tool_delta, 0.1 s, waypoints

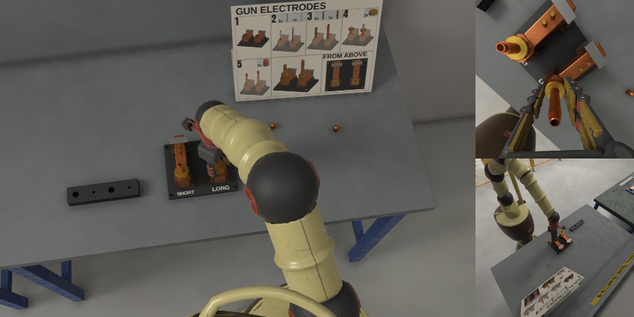R -57 1325 539, 0 100 0, 49 0 87, 38. Camera 1428, 0 92 39, 100 0 0

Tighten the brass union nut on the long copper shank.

R500500500500500515490
